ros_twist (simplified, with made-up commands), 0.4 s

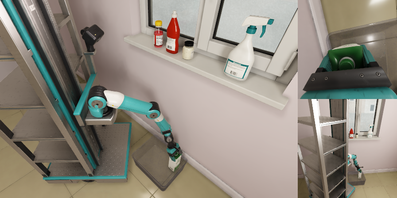R 723 -143 209, 34 -36 -87, -72 -69 0, 66. Camera 540 -821 1452, -2 74 -67, 100 0 -3

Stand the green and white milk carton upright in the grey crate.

twist: {linear: {x: -0.001, y: 0.000, z: -0.025}, angular: {x: 0.00, y: 0.00, z: 0.00}}
gripper: {position: 0.065}
